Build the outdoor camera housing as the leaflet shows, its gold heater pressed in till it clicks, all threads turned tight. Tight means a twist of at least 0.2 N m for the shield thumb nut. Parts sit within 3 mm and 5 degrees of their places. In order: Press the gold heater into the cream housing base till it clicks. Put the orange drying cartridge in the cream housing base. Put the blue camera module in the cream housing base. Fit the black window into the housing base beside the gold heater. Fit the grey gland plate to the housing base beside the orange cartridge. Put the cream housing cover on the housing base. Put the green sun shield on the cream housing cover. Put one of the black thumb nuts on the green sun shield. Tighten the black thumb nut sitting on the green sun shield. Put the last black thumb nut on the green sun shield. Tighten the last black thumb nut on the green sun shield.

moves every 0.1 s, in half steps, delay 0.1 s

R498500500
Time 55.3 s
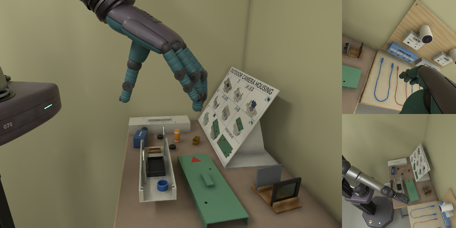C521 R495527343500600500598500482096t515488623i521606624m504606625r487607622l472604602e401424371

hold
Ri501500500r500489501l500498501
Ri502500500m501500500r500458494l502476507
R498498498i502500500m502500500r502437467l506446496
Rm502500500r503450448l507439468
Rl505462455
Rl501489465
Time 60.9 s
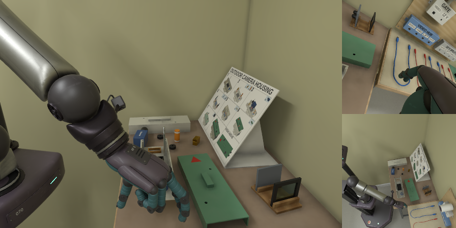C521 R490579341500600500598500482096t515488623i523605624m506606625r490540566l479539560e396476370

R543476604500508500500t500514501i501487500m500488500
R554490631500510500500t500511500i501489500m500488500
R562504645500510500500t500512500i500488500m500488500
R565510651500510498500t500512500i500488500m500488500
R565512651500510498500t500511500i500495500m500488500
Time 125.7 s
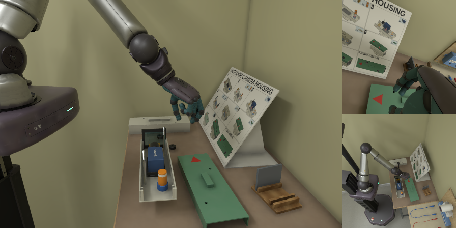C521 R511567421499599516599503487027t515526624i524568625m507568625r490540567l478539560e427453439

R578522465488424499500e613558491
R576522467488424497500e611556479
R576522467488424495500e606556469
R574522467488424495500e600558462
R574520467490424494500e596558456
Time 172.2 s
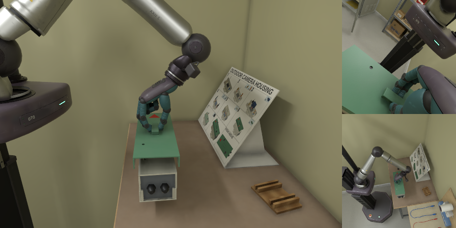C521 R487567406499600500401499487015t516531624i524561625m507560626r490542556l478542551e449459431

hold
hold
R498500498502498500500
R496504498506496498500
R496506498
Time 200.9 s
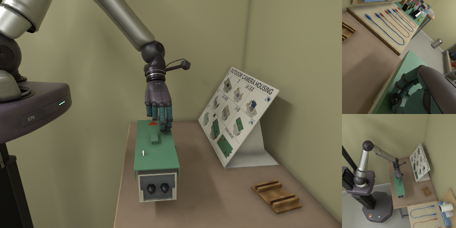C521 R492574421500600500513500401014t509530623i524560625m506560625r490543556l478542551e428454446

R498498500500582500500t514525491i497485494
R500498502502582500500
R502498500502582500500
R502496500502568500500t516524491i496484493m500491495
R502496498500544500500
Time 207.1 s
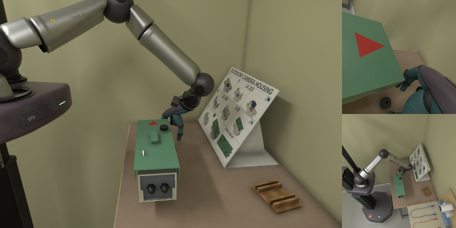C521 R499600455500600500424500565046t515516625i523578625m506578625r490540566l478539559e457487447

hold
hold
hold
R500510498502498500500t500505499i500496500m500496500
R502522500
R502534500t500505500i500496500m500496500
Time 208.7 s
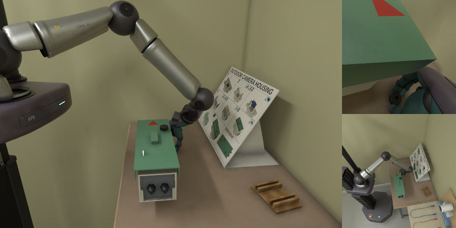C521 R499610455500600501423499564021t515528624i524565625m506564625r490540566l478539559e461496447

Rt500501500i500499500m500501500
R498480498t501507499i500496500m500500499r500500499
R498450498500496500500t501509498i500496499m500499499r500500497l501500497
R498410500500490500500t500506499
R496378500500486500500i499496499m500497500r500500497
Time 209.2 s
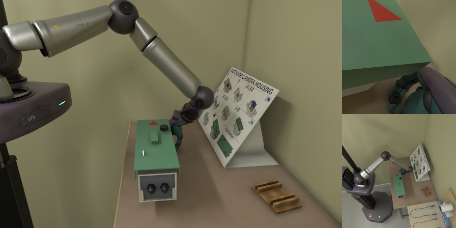C521 R499607455500600500423499564020t515529624i524565626m506563625r490540565l479539559e460495447

R496358498500482500500t500506499i499495499m500497499r500500497l500500498
R498348498500482500500t501508498m500497499l500500498
R496346492500480500500t501509498i499494499m500497499r500500497l500501498
R495348480500478500500t501511497i499494498m500497499r500500497l501501498
R486368453500476500500i499493498m500496498l500501498
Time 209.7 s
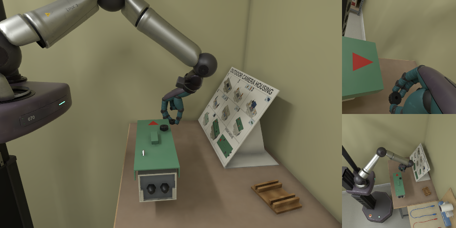C521 R499579455500600501416500554019t515529624i524564626m506562625r490540560l479540555e453477446

R478398417500476500500t502511497r500501498l500501498
R469436385500476502500
R464472362500478502500m500496499r500501499l500501498
R462498354500478502500
R461512350500480500500r499501499
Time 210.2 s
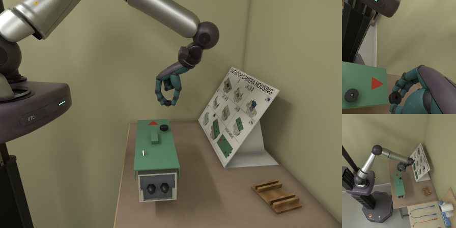C521 R495560438500600501408500539018t515530624i524564626m506562624r490541557l478541552e447464440

R461516350498480500500
R461516350498480500500
R461518350498480500500r500501499
R461520350500480502500
R464524362500480502500
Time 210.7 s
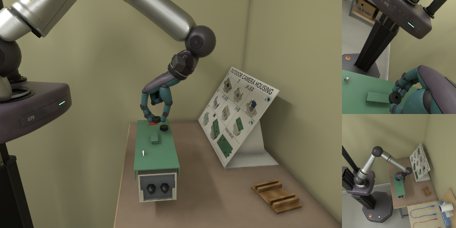C521 R487563408500600501403500526018t515530624i524564626m506562625r490542556l478542551e450461432

R467528382500482502500
R476528419498486500500
R484518455
R493508482
hold
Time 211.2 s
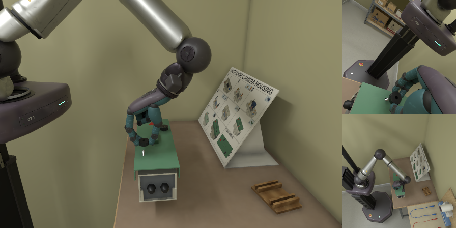C521 R482568386499600501401499515018t515530624i524564626m506562625r490542556l478542551e455463426

hold
hold
R498502498
R498506498
R496510498
R496512498
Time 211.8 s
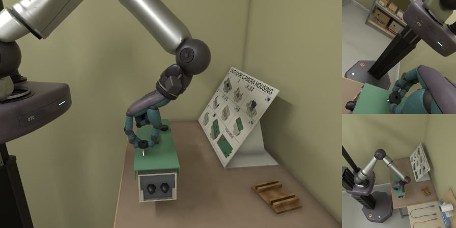C521 R482569385499600500401499514018t515530624i524564626m506562625r490542556l478542551e455463426

hold
R496506498
R498506500
R498506500
R498506498
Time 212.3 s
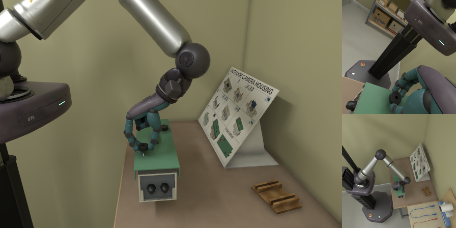C521 R481571385499600500401499514018t515530624i524564626m506562625r490542556l478542551e456464426

hold
hold
hold
R498502498500500498500
R498504500
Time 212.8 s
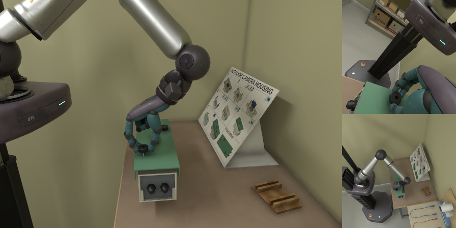C521 R481572385499600500401499514018t515530624i524564626m506562625r490542556l478542551e456465426

R498506500
R498506500500506500500
R498506500500542500500
R498502498500586498500
R500502498500618498500
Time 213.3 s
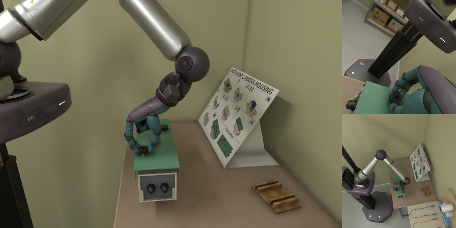C521 R481573386500600500402500520018t515530624i524564626m506562625r490542556l478542551e457465426

R500500496502626500500
R500500498502594500500
hold
hold
hold
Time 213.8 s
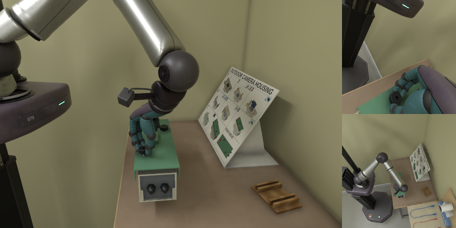C521 R482573385500600500438500579017t515530624i524564625m506561625r490542556l478542551e460465417

hold
Rt502508498i498494498m500497499
Rt500503500i499498500m500499500
Rt500499500i500501500m500501500
R496500500t500497500i500503500m500503500
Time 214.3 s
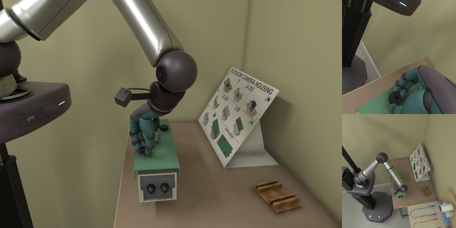C521 R482573385500600500440500580018t515529624i524564626m506562625r490542556l478542551e460465417

R496500500502500500500t500495500i500505500m500505500
R494498502502500502500t500483499i500517499m500518500r500500503l500499504
R492496502504500502500t500480500i500520500m500522501r500499504l500499503
R492496502504500502500m500517500r500498507l501498505
R492496504504500502500m500508500r500499504l500500503
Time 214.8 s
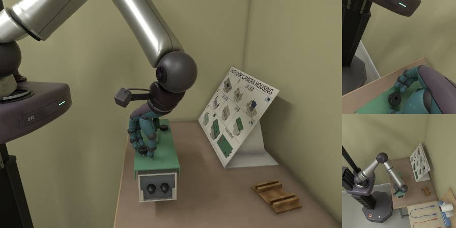C521 R481573386500600501440499580050t515514624i524581625m506578625r490542559l478541553e460465417

R492496504504500504500t500498500r500500503l500500503
R492496504504500504500m500501500r500500502l500500502
R492496504504500504500r500499503
R492496502504500502500r500500502l500500501
R492496504504500502500r500500502l500500501
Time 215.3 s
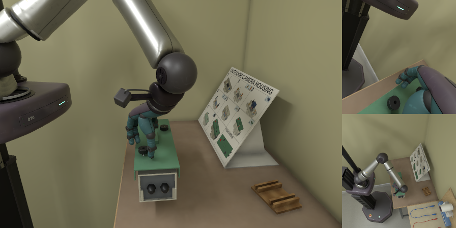C521 R480572387497600504440495580065t515507624i524587626m506586625r490541564l478540558e460465416

R492496504504500502500r500500501
R492496504504500504500
Rl501499501
hold
hold
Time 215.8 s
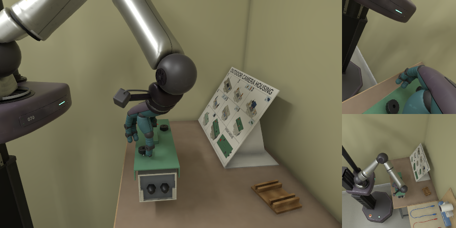C521 R479572388495600507440492580065t515507624i524587626m506587625r490540566l478540559e460465416

R490498510
R483498517502502500500
R475498515
R472500505
R470500503
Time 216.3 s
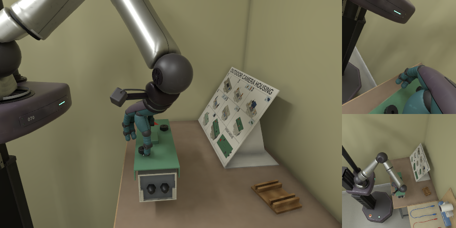C521 R477572390495600507441491580070t514502624i524587626m506587625r490540566l479539559e459464417

R470500507500500500500t502507501
R475500515t503509501
R483500523t501512501
R497500526t499513501
R507500528t496513500
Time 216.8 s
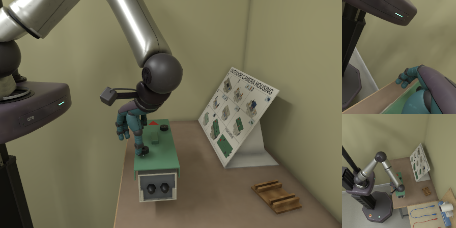C521 R472572392495600507441491580068t520503625i524587626m506587625r490540566l479539559e457462418

R519500523
R527500517t490505499
R530500505t489498499
R526500495t491493500
R519500483t494490500
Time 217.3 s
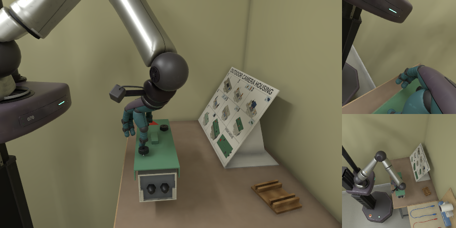C521 R476572396495600507441491580053t514519624i524587626m506587625r490540566l479539559e457462420

R509500476t498490500
R497500472t501491500
R487500471t503491500
R477500475t505493500
R471500483t508496501e500498500
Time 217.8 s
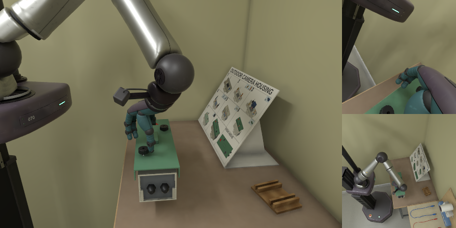C521 R478572392495600507440491580067t507505623i524587626m506587625r490540566l479539559e459464417

R468500493t510500501e496496506
R470500503t511503501
R475500513t509507501
R485498521t504509501
R497498526t501510501
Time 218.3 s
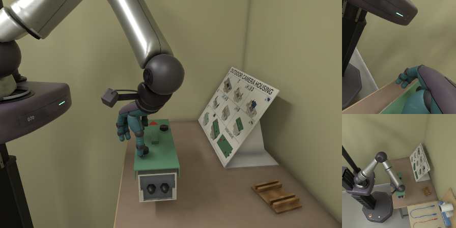C521 R473572391495600507441491580072t519500624i524587626m506587625r490540566l479539559e458463418

R507498526t498510501
R517500523t495510500
R523500519t491508500
R528500509
R530500499t486498500
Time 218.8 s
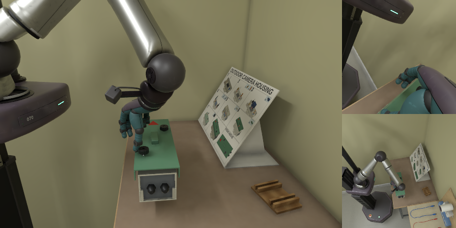C521 R474572395494600507442491581056t527516624i524587626m506587625r490540566l479539559e457462420

R525502487t484492500
R515502477t487487499
R501502470t492484499
R489500469t499485499
R477500477t503489500
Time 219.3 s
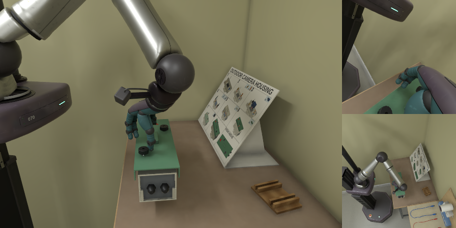C521 R478572393495600507441491580063t506508623i524587626m506587625r490540566l479539559e459464418

R471498485t506494501
R470498495t507499501
R472498503t509502501
R477500513t509506501
R483500521t507509501
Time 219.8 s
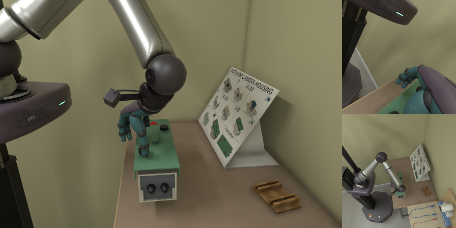C521 R474572390495600507441491580075t513497624i524587626m506587625r490540566l479539559e458463417

R497500528t503510501
R507500528t500511500
R519500525t496511500
R525500519t491510500
R530500511t489507500
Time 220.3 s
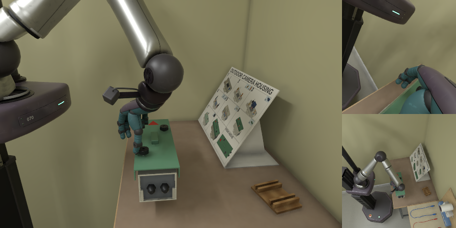C521 R473572394494600507442491581064t528507624i524587626m506587625r490540566l479539559e457462419

R530500501t484502500
R527500489t484495500
R517502477t484488500
R503502470t490484500
R493502470t496483500
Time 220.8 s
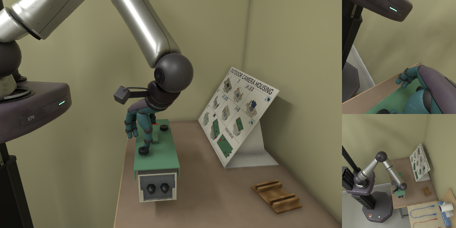C521 R478572394495600507441491580054t508517623i524587626m506587625r490540566l479539559e458464419

R495500470t502486501
R503500470t506490501
R509498476t508497501
Rt507504501
Rt505506501
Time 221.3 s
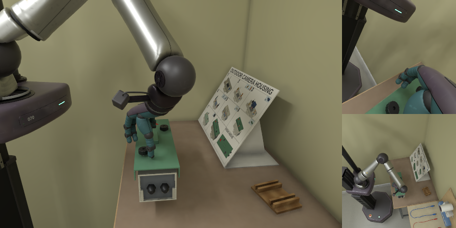C521 R479572388495600507441491580071t511501624i524587626m506587625r490540566l479539559e460465416

Rt503505500
hold
hold
R490500510
R481502517
R473502515
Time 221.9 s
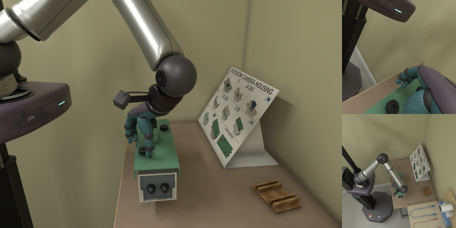C521 R479572388495600507441491580065t515507624i524587626m506587625r490540566l479539559e460465416

R470500507
R470500503t500504501
R470500507t501508501
R475500515500500500500t501510501
R485500521t501513501
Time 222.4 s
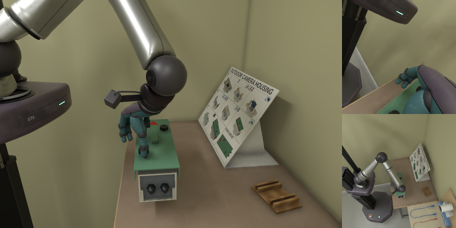C521 R474573390495600507441491580073t514499624i524587626m506587625r490540566l479539559e458463417

R497500528t499514501
R507500528t496513500
R519500525t493510499
R527500517t490506499e505512512
R530500505t490499499
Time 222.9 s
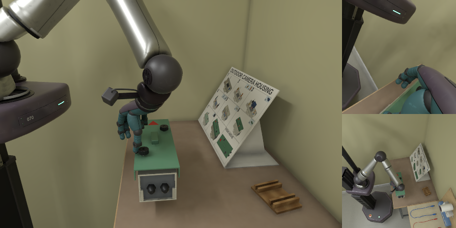C521 R473573395495600507441492581057t522515624i524587626m506587625r490540566l479539559e457462419

R526500493t492493500
R519500483t494490500
R509500476t497488500
R497500474t500490500
R491498472t503490500
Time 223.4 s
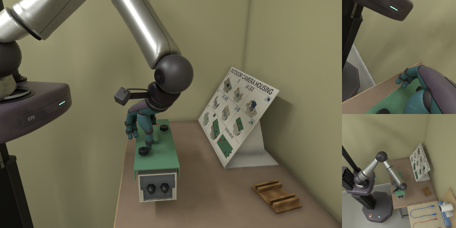C521 R478573394495600507441491580058t509514624i524587626m506587625r490540566l479539559e459464419

R495498468t506492501
R504498466t508495501
R505500474t509498501
Rt504502500
Rt501504500
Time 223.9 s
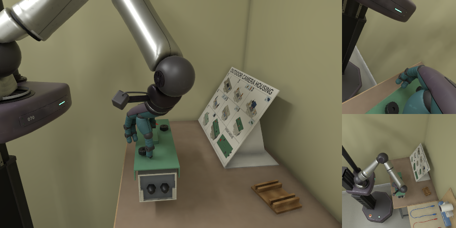C521 R479573389495600507441491580069t514502624i524587626m506587625r490540566l479539559e461465416

hold
hold
R498498498
R494498504
R487496513
R479496515
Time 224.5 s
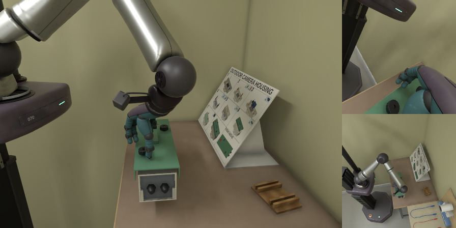C521 R479573388495600507441491580066t515506624i524587626m506587625r490540566l479539559e461466416

R474496509
R470498503t500503500
R468500503
R471500511t501509501
R479498519t500510501
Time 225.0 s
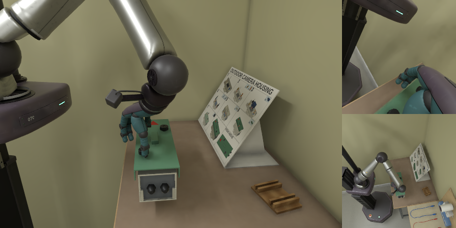C521 R475573390495600507441492580071t515500624i524587626m506587625r490540566l479539559e458463418

R491498526t499511501
R503498528t497512500
R515500527
R523500523t492508500
R529500515t488504500
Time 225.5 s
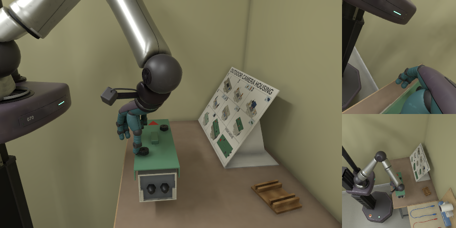C521 R473572394495600506441492581062t524510625i524587626m506587625r490540566l479539559e457462420

R530500503t487498500
R525502489t490493499
R515500479t494490499
R503500474t501492500
R491498472t504492500
